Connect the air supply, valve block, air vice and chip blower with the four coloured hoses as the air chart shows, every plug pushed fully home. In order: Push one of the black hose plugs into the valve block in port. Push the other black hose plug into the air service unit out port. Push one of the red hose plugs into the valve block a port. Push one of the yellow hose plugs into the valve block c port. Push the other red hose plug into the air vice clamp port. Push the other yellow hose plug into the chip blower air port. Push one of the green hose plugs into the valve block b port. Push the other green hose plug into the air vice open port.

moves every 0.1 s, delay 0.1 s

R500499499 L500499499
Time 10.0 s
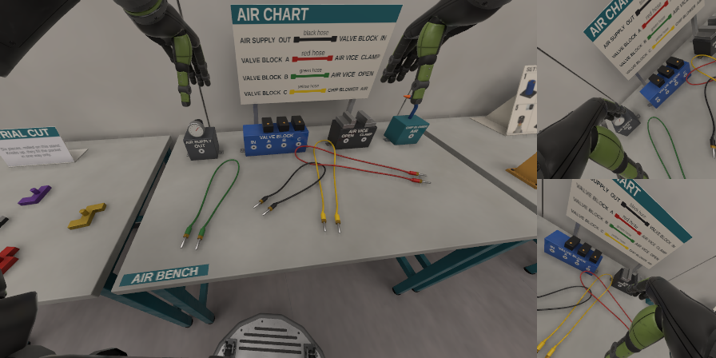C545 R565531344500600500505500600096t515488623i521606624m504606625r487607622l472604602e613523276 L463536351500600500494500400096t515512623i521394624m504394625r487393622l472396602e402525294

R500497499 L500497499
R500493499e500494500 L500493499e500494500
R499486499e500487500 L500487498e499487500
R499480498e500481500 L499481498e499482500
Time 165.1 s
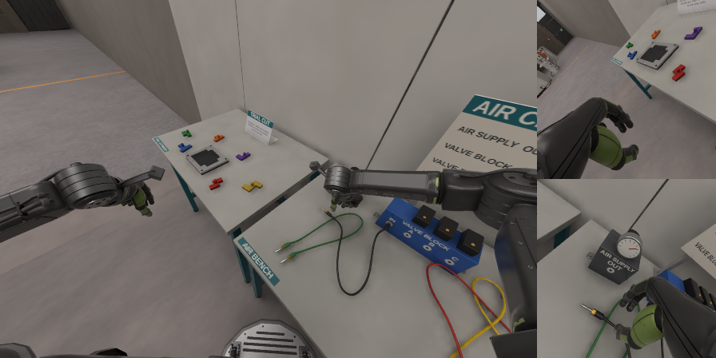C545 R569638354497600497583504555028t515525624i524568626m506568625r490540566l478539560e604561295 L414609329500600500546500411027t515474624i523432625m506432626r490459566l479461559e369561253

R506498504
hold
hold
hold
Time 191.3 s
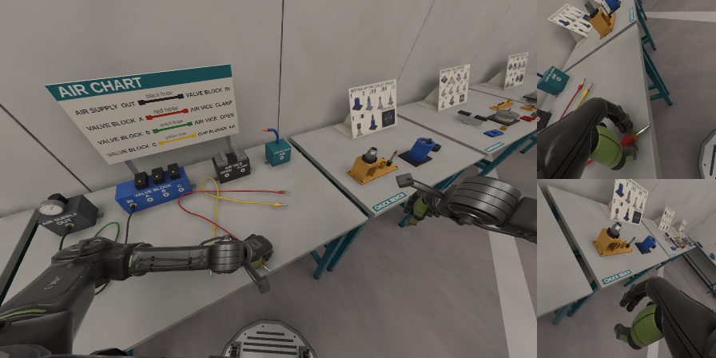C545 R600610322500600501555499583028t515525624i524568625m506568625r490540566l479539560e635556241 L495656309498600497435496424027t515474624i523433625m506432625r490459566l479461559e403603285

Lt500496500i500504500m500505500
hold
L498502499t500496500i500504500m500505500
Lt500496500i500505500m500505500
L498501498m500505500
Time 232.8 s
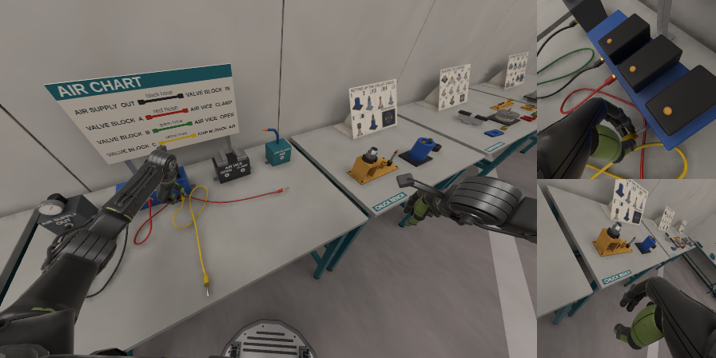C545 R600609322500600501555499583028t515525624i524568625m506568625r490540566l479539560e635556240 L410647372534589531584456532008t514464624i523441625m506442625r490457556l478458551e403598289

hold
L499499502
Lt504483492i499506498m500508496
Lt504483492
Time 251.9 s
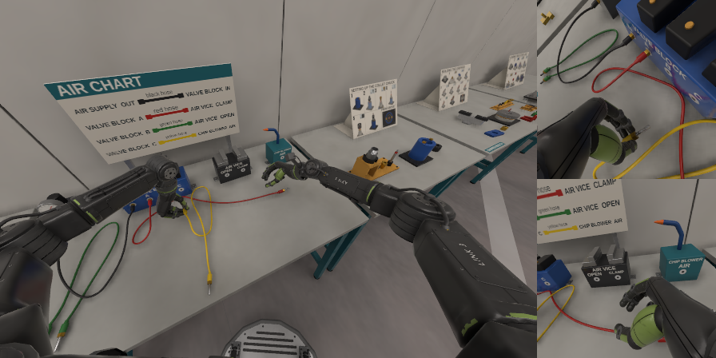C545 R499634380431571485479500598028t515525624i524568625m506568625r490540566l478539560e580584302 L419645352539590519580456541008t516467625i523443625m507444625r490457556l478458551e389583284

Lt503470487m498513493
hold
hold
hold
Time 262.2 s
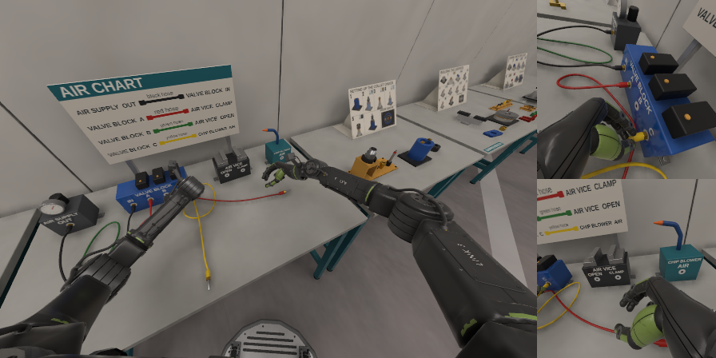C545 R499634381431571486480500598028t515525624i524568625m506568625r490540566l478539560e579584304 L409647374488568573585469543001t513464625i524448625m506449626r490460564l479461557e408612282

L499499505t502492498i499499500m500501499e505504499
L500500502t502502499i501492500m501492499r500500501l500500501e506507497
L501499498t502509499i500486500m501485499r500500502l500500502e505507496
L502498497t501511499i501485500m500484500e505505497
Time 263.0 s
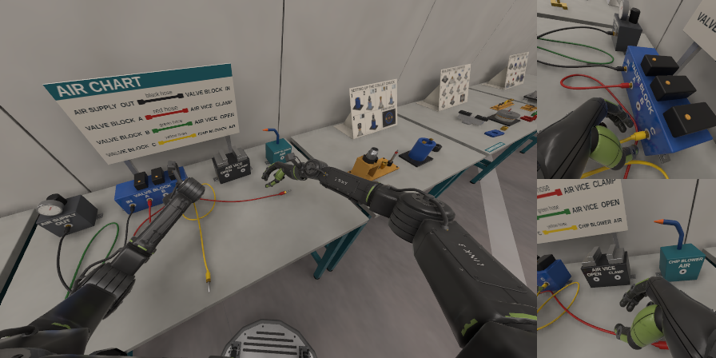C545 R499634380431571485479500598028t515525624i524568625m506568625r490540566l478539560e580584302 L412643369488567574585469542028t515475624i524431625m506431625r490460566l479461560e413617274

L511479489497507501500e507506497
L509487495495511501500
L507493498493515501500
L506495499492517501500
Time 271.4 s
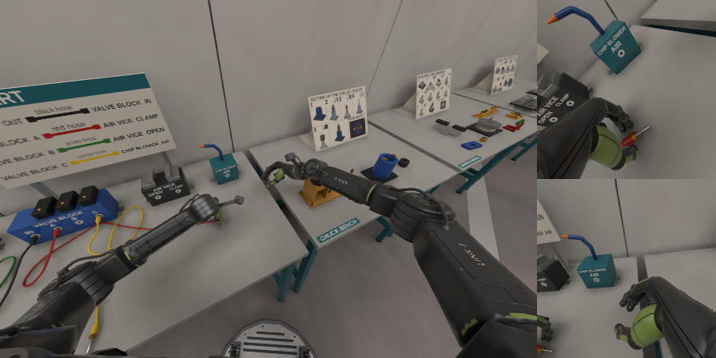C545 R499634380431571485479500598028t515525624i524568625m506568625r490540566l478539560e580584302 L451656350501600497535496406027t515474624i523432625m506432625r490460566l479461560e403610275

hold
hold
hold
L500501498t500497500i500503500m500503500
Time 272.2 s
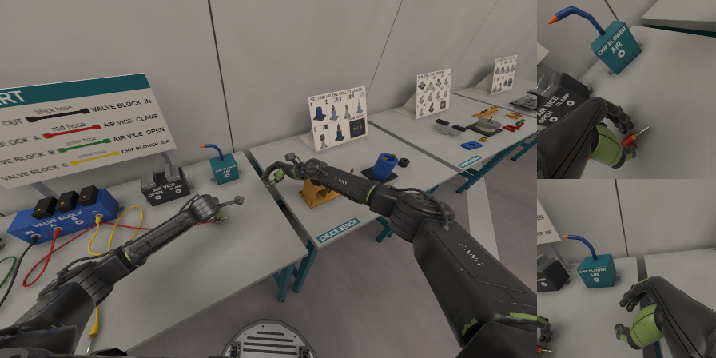C545 R499634380431571485479500598028t515525624i524568625m506568625r490540566l478539560e580584302 L451656350501600497535497406019t515470624i524436625m506437625r490460566l479461560e403610275

L501501498i500505500m500505500
Lt500496500i500506500m500505500
Lt500501500i500506500m500501500
Li500504500m500499500
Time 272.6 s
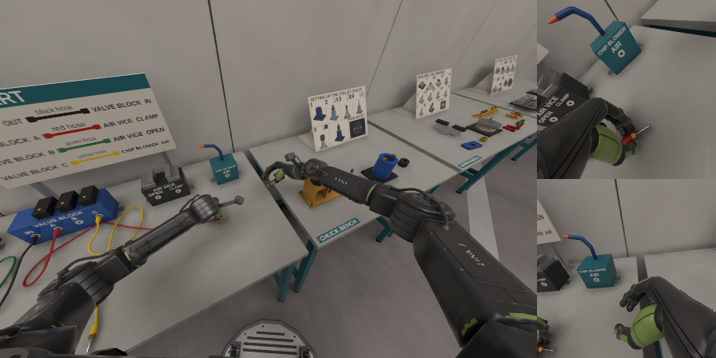C545 R499634380431571485479500598028t515525624i524568625m506568625r490540566l478539560e580584302 L451656350501600497535497406012t515468625i524441626m506441626r490460566l479461560e403610275

L501501498t501489497i499505498m500505498r500500499l500500499
Lt502477492i498508496m499510495r500500497l501500497
Lt504470488i497512494m499514493
L500500499r500500497
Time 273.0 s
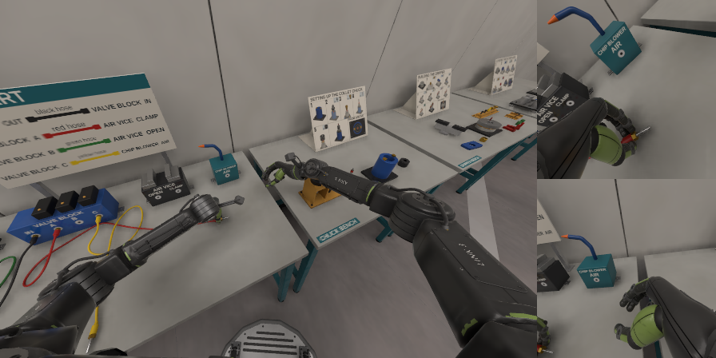C545 R499634380431571485479500598028t515525624i524568625m506568625r490540566l478539560e580584302 L451656350501600497535497406009t515466624i524442625m506442625r490460564l479461558e403610275

Li498513495r500500497l501500497
L500499499
L500495499500500499500r500500497
L500490499501500498500r500499497l500500498
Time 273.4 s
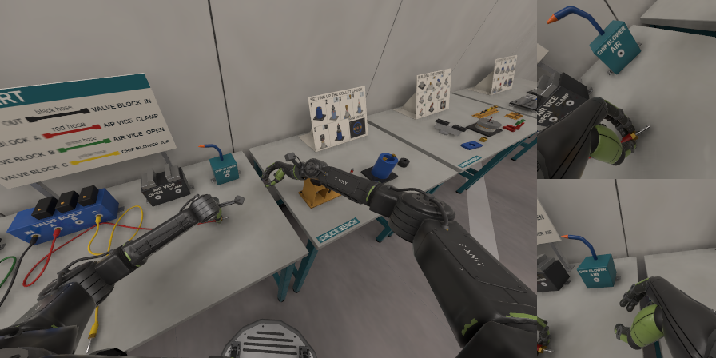C545 R499634380431571485479500598028t515525624i524568625m506568625r490540566l478539560e580584302 L451656350501600496534496406008t515466624i524442625m507442625r490460561l479461555e402610275

L499484499503499492500
L498481498505499486500t503474489r500499497l500500498e482492488
L497480498507499483500e479491484
L497478498507497483500
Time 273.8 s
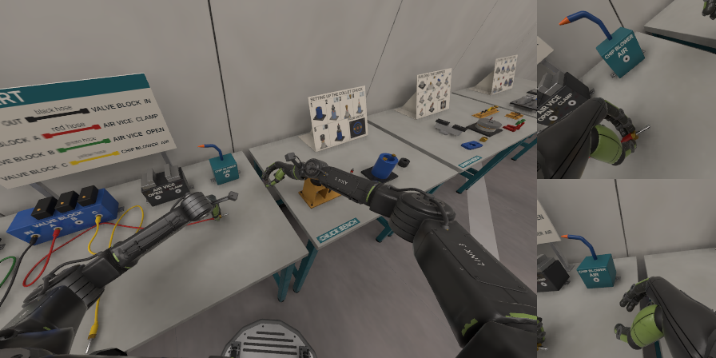C545 R499634380431571485479500598028t515525624i524568625m506568625r490540566l478539560e580584302 L451649350516599502535496406008t515466624i524442625m507442625r490459558l479461553e395607270

L498477498505492486500r500499499l500499499
L498475498504487489500
L498475497503485490500
L498475497503485490500r499499499l500499499
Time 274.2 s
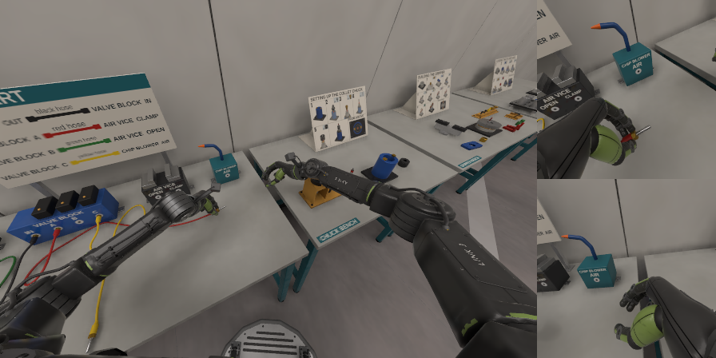C545 R499634380431571485479500598028t515525624i524568625m506568625r490540566l478539560e580584302 L451639350535593514547495412008t515466624i524443625m507442625r490459557l479460552e393607266

L498476496503485490500
L498476496503485491500
L497477497503485491500
L497479497503485490500e502502500
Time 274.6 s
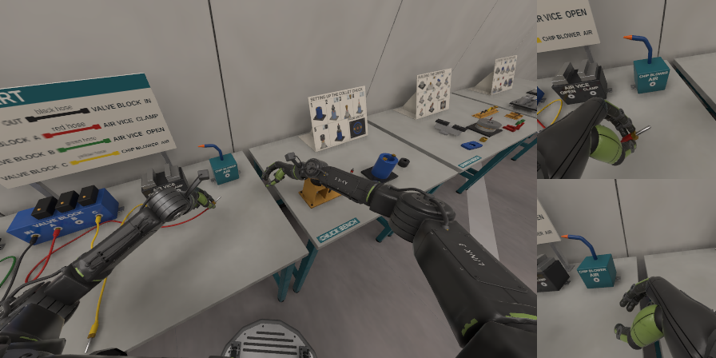C545 R499634380431571485479500598028t515525624i524568625m506568625r490540566l478539560e580584302 L449628349544586527565490425008t515466624i524443625m507442625r490458556l478459551e393609264

L497482496503485490500
L495482496503485491500
L490482494501484493500
L484483492499483494500
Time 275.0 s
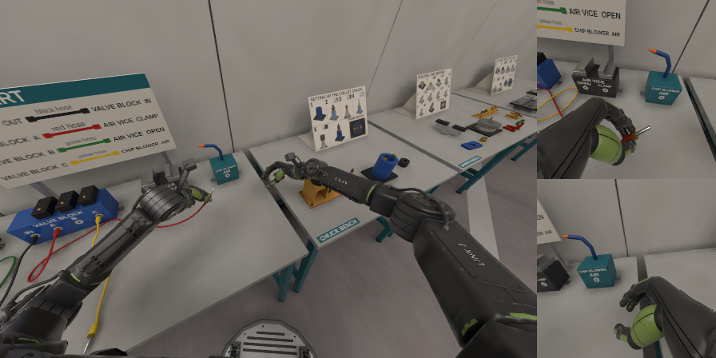C545 R499634380431571485479500598028t515525624i524568625m506568625r490540566l478539560e580584302 L447620348548578541579483441008t515466624i524443625m507442625r490458556l478459551e394610263

L477489492499483496500
L473496493499482496500
L472498496498482496500
L473500498498482496500
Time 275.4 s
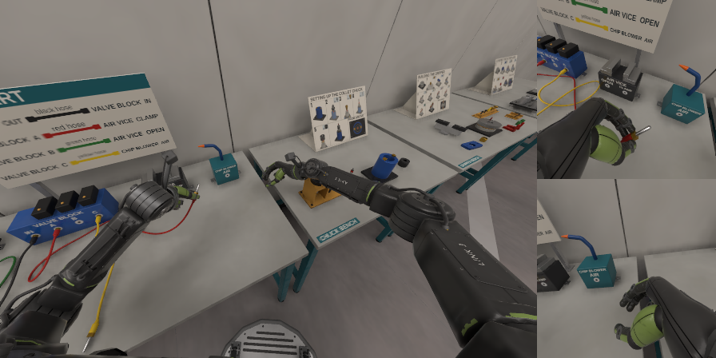C545 R499634380431571485479500598028t515525624i524568625m506568625r490540566l478539560e580584302 L436617345541575552590475465008t515466624i524443625m507442625r490458556l478459551e394611261

L475506499499482497500e501502497
L478513500497483497500e502503497
L484514500492487496500
L490514501487490494500
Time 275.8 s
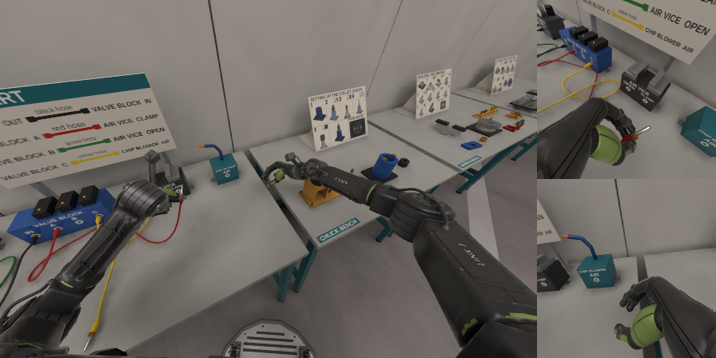C545 R499634380431571485479500598028t515525624i524568625m506568625r490540566l478539560e580584302 L425621346531576558594469490008t515466624i524443625m507442625r490458556l478459551e395612261

L493515502485492494500
L494517501485492494500
L495520500485492494500t505473489r500499500l500499500e507498515
L496522501485493494500e500492516
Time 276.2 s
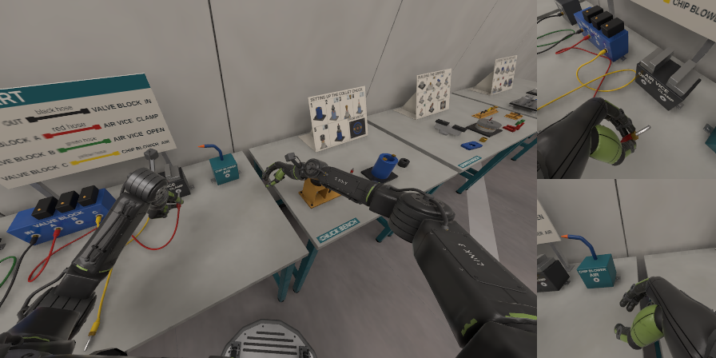C545 R499634380431571485479500598028t515525624i524568625m506568625r490540566l478539560e580584302 L421629346533584544591459511008t515466624i524443625m507442625r490458556l478459551e399612267

L495522501485492494500e496488516
L495523501484492494500e496486516
L495523501484492494500e498486516
L495522500486493495500e499488515
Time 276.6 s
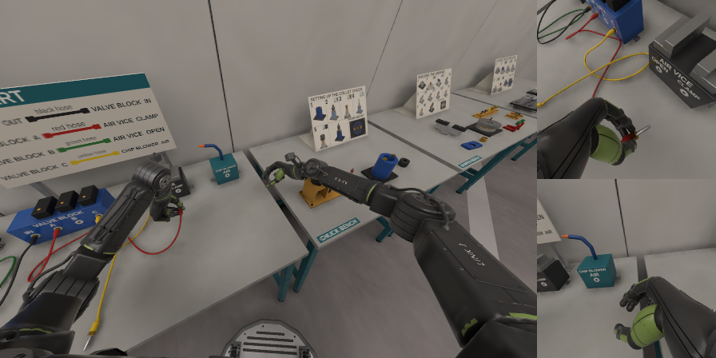C545 R499634380431571485479500598028t515525624i524568625m506568625r490540566l478539560e580584302 L419640347537589527584456531008t515466624i524443625m507442625r490457556l478458551e398607274

L497513499492496497500e500493510
Le501497504
hold
L501498499500500500500
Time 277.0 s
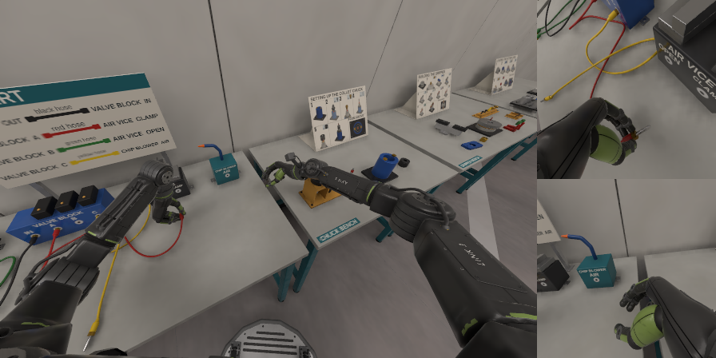C545 R499634380431571485479500598028t515525624i524568625m506568625r490540566l478539560e580584302 L418645346539590519580456540008t515466624i524443625m507442625r490457556l478458551e397605275

hold
hold
L494500513500499500500e500491512
L487501527e503484522
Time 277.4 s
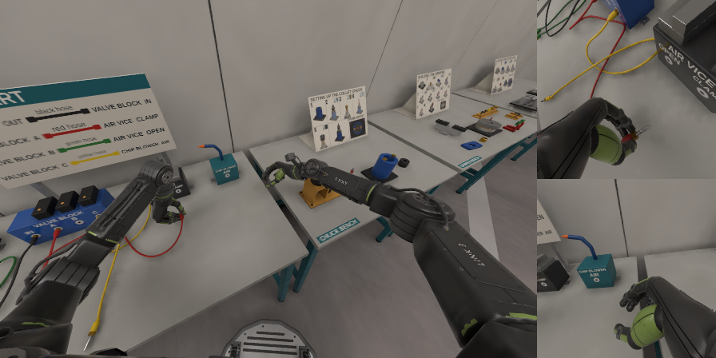C545 R499634380431571485480500598028t515525624i524568625m506568625r490540566l478539560e580584302 L418646347540590519580456540008t515466624i524443625m507442625r490457556l478458551e398603278

L485501532500498500500
L486501530
L489500525
L491499520
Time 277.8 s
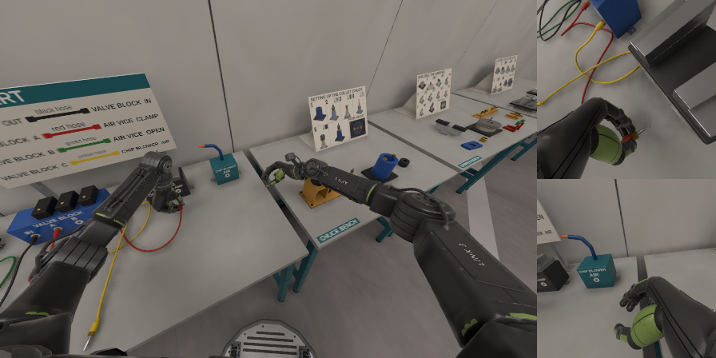C545 R499634380431571485479500598028t515525624i524568625m506568625r490540566l478539560e580584302 L411647361540590519579456542008t516466624i524442625m507442625r490457556l478458551e402598287

L493499515
L495498510
L497498505
hold
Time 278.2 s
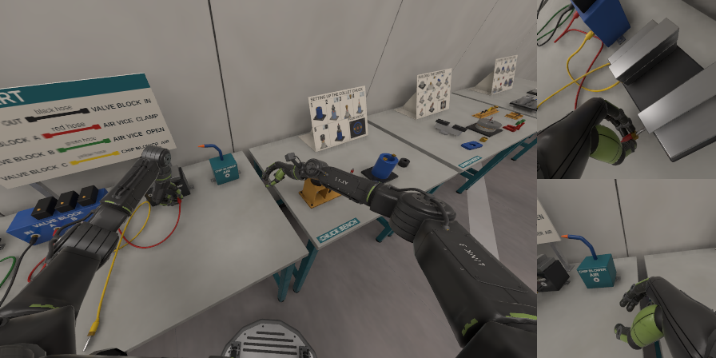C545 R499634380431571485479500598028t515525624i524568625m506568625r490540566l478539560e580584302 L408647367540590519579456542008t516466624i524442625m507442625r490457556l478458551e405595292

hold
L502499498500499501500
hold
L501498499
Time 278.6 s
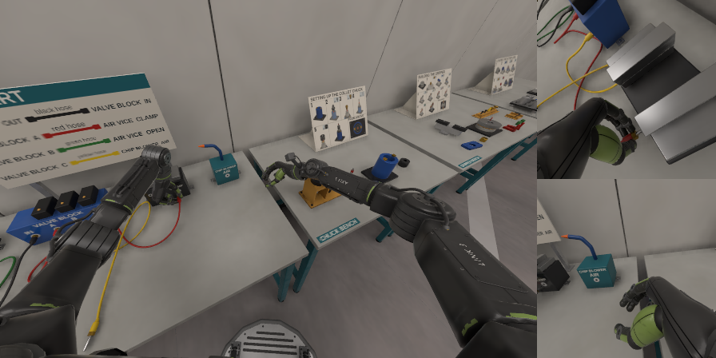C545 R499634380431571485479500598028t515525624i524568625m506568625r490540566l478539560e580584302 L408647368539590520579457543008t516466624i524442625m507442625r490457556l478458551e405595292

hold
L500498501
L499498502
L499498503
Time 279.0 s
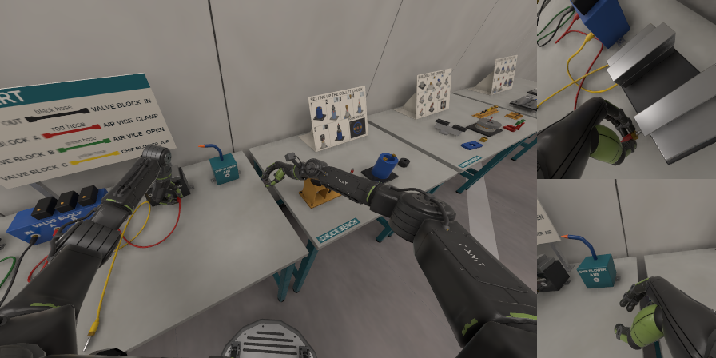C545 R499634380431571485479500598028t515525624i524568625m506568625r490540566l478539560e580584302 L408647368539590520579457543008t516466624i524442625m507442625r490457556l478458551e406595293

L499498503
L499498502
hold
hold
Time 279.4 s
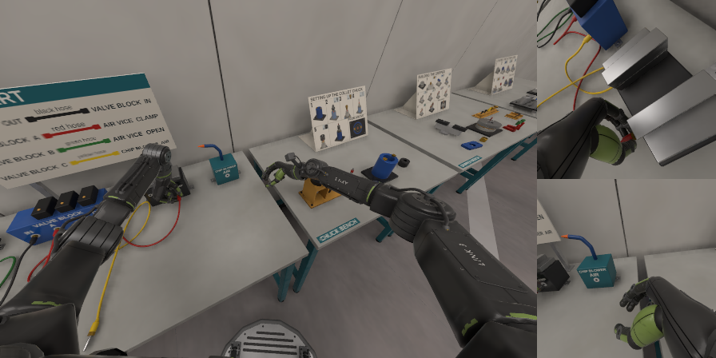C545 R499634380431571485479500598028t515525624i524568625m506568625r490540566l478539560e580584302 L407647370539590520579457543008t515466624i524443625m507442625r490457556l478458551e407594294

hold
hold
L499499501
L498498504
L498498505
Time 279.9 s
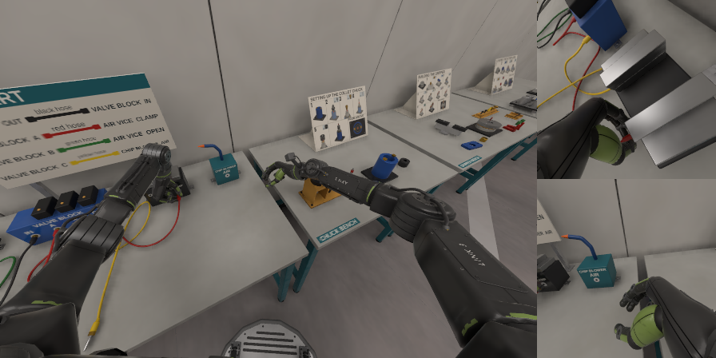C545 R499634380431571485479500598028t515525624i524568625m506568625r490540566l478539560e580584302 L406647371539590519579457543008t515466624i524443625m507442625r490457556l478458551e407593295

L498498506
L498498507501500500500
L498498507
hold
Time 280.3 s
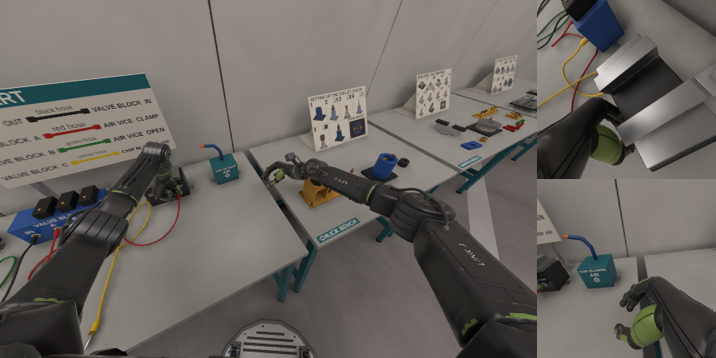C545 R499634380431571485479500598028t515525624i524568625m506568625r490540566l478539560e580584302 L405647373539590519579456543008t514466624i524443625m507442625r490457556l478458551e410591298

L499497502
hold
hold
L501498500t504480492i498510496m499511495
L501498498t501493498i499503499m500504499
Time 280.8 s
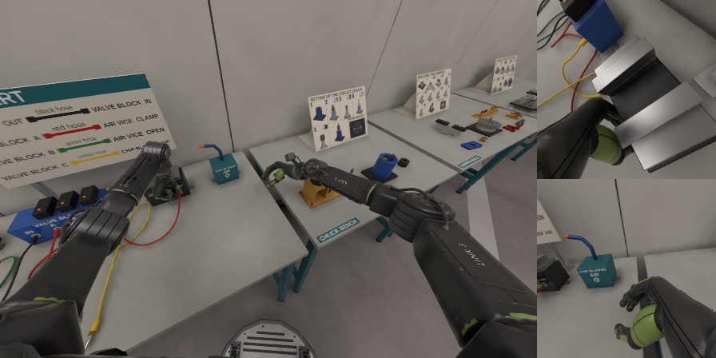C545 R499634380431571485479500598028t515525624i524568625m506568625r490540566l478539560e580584302 L405647374539590519579457543008t514466624i524443625m507442625r490457556l478458551e409592298

Lt500501500i500499500m500499500
Lt500503500i500497500m500497500
L502498498504500502500t500504500i500495500m500495500
L503498497507500504500t500505500i500493500m500493500r500502504l501502502
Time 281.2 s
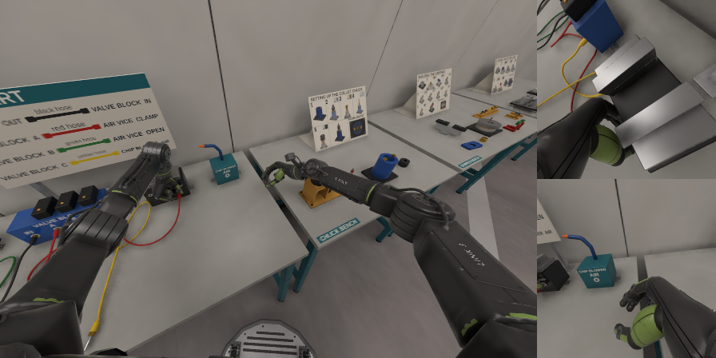C545 R499634380431571485479500598028t515525624i524568625m506568625r490540566l478539560e580584302 L406647373538590521580456542013t514468624i524440625m507440625r490457556l478458551e408593295

L503498495509498506500t500503500m500495500r500501504l500501503
L504498493511495508500t501501500i500497500r500502507l500501504
L505499492512494508500l500501503
L506500492512494508500r500500504l501502504
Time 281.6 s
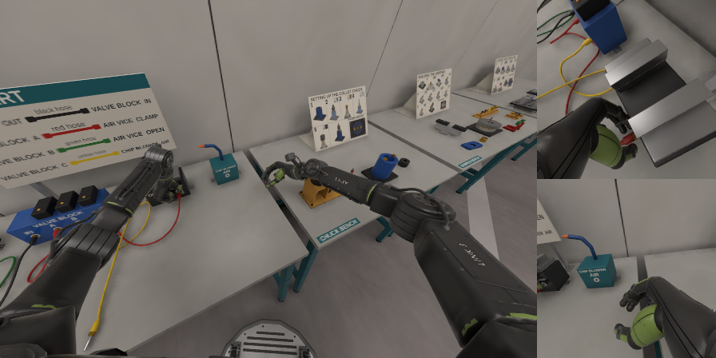C545 R499634380431571485479500598028t515525624i524568625m506568625r490540566l478539560e580584302 L406647372528589536582459540022t515472624i524434625m507434625r490459561l478459555e403599287

L506500493512494509500r500500502
L505500493512495509500r500500502l501501503e494507488
L505499493512495509500
L505500493512494509500r500500502
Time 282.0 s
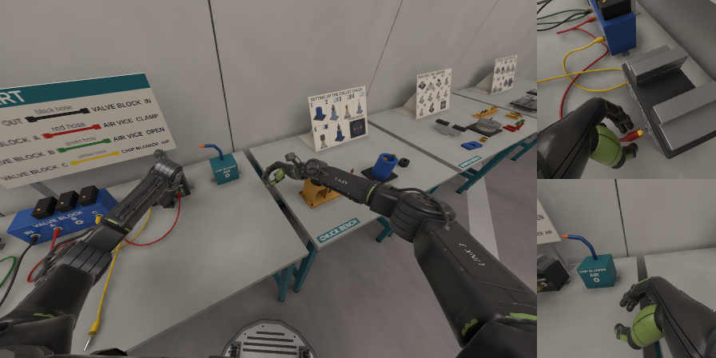C545 R499634380431571485479500598028t515525624i524568625m506568625r490540566l478539560e580584302 L407647370512584553584463540022t515472624i524434625m507434625r490459565l479461558e400603281

L505500493512494509500
L506500493512494509500e506514491
L506500493512494509500e511518490
L505500493511495508500e513518491
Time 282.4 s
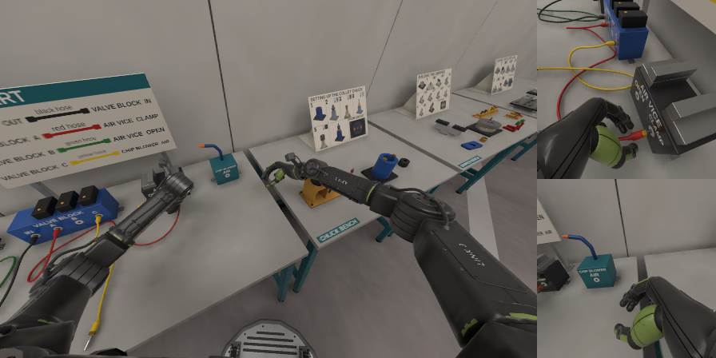C545 R499634380431571485479500598028t515525624i524568625m506568625r490540566l478539560e580584302 L409647368495573568585467541022t515472624i524434625m507434625r490459566l479462559e402609276

L503500496507497505500
hold
hold
hold
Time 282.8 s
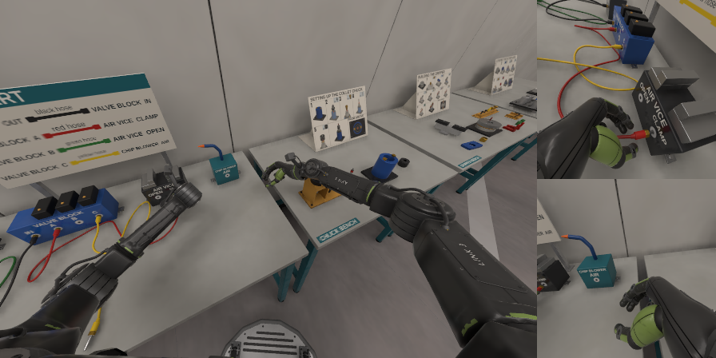C545 R499634380431571485479500598028t515525624i524568625m506568625r490540566l478539560e580584302 L409647367488567574585469542022t515472624i524434625m507434625r490459566l479462559e404612275

Lt500496500i500505500m500505500
L500499498e505504499
Lt500496500i500505500m500505500
Lt500496500i500505500m500505500
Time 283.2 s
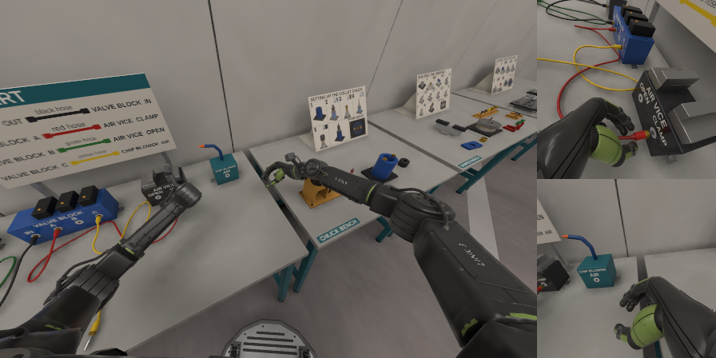C545 R499634380431571485479500598028t515525624i524568625m506568625r490540566l478539560e580584302 L409648367488567574585469542014t515468624i524439625m507439625r490459566l479462559e405613274

Li500505500m500505500
Lt500497500i500506500m500505500
Lt500496500i500506500m500506500
L500498500i500506500m500506500
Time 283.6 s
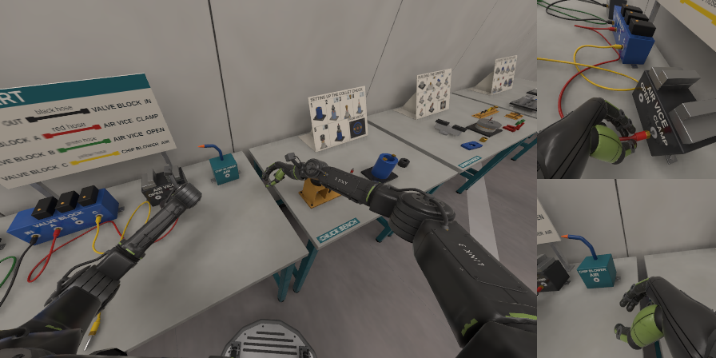C545 R499634380431571485479500598028t515525624i524568625m506568625r490540566l478539560e580584302 L409648367488567573585469542005t515465624i524445626m507444626r490459566l479462559e405613274

L500498501t500501500i500506499m500506499
L499498503i500501499m499507499e506504502
L498497506t501490497i498505498m499506497r500500499e509505503
L497497509r500500498l500499499e509503505
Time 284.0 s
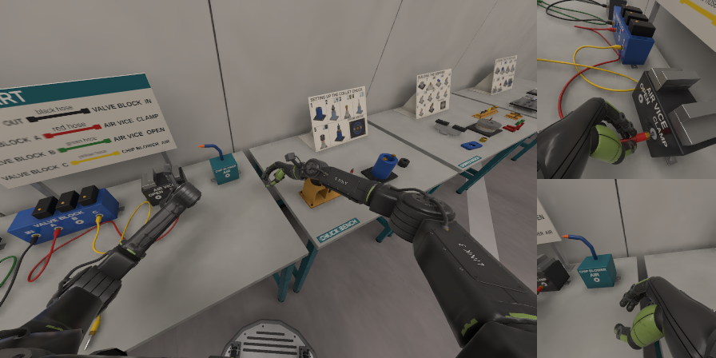C545 R499634381431571485479500598028t515525624i524568625m506568625r490540566l478539560e580584303 L408647368488567573585469542003t514467624i524449625m506448626r490459566l479462559e406614274

L497497511e509501507
L495497513r500500498l500499499e509501508
L494498515e509501508
L493498516e509500509
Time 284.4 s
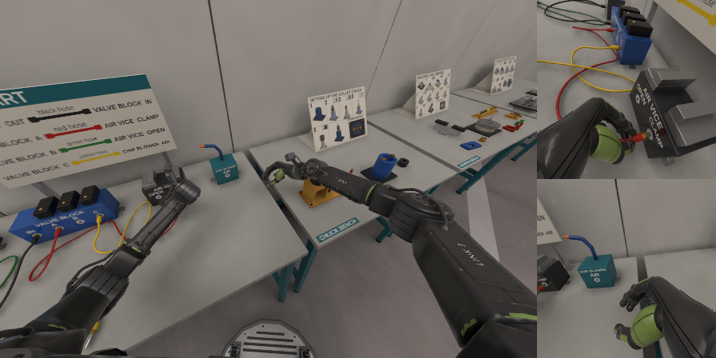C545 R499634381431571486480500598028t515525624i524568625m506568625r490540566l478539560e579584304 L407647371488567573585469542002t512465624i523449626m506446626r490459564l478460558e409615277

L494499514e509501507
L496498510e508501505
L496499510e505500506
hold
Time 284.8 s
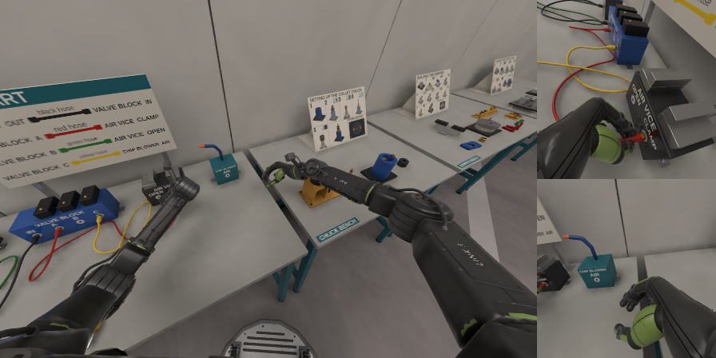C545 R499634381431571486479500598028t515525624i524568625m506568625r490540566l478539560e579584304 L406647373488568573585469542002t511464624i523449626m506446626r490459564l478460558e411616278

hold
hold
hold
hold
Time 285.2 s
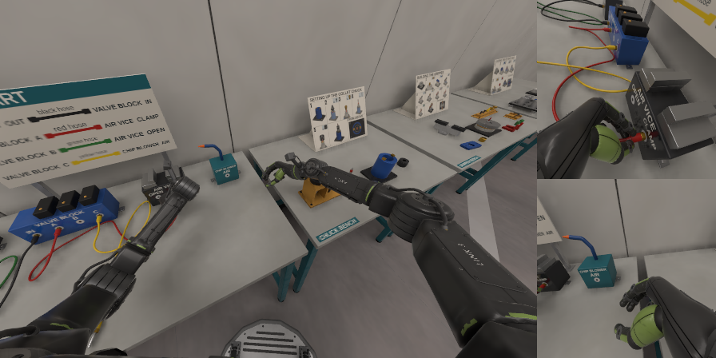C545 R499634381431571486479500598028t515525624i524568625m506568625r490540566l478539560e579584304 L406647373488568573585469542002t511464624i523449626m506445626r490459564l478460558e411616278

hold
hold
R499499494501496494500 L498499507t505492499l501500499
R500498486503493488500 L500499504t505496499i500499499m500501498l501500500
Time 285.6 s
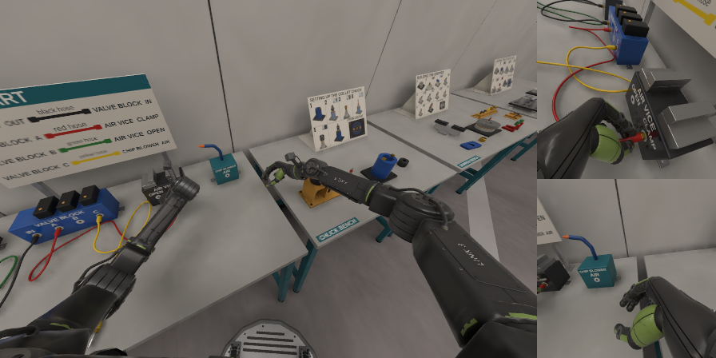C545 R499634380434573484477500597028t515525624i524568625m506568625r490540566l478539560e580582304 L406647372488568573585469542002t511464624i523448626m506445626r490459564l479460558e411616277

R501497484503492486500 L501499501t504504500i501491500m500493499r500500501l500500501
R502498483503491486500 L502499498t504510500i500488499m500488499r500500502l500500502
R502497481504491486500 L503498496t503511501i501485500m500488500
R503497480505491486500 L503494493i500489500e505504496
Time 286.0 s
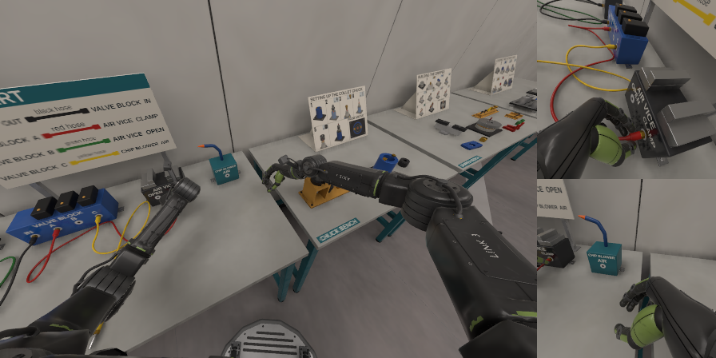C545 R501634371453586482465501594028t515525624i524568625m506568625r490540566l478539560e584572304 L407647371488567573585469542021t515471624i524437625m507434625r490459565l479460559e412617274

R503497480505491486500 L505484488i500495500m500497500e506506495
R502498480505492486500 L508476484t500501500
R502500481505492486500 L507473484499502501500
R501501481506491487500 L505474485497504501500
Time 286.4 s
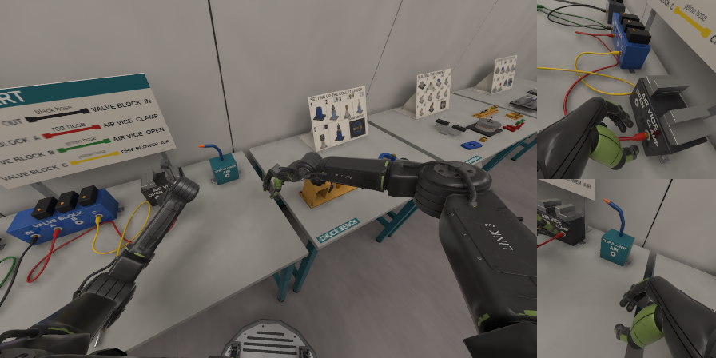C545 R502634364475596485454502589028t515525624i524568625m506568625r490540566l478539560e584563306 L409638365489567573586469541028t515475624i524432625m507432625r490459566l479460559e411618272

R501503481507491487500 L503479487495509501500
R502504481507491487500 L501484489493514502500
R502505481506491488500 L500487490492516502500
R502505483506492489500 L500488490492516502500
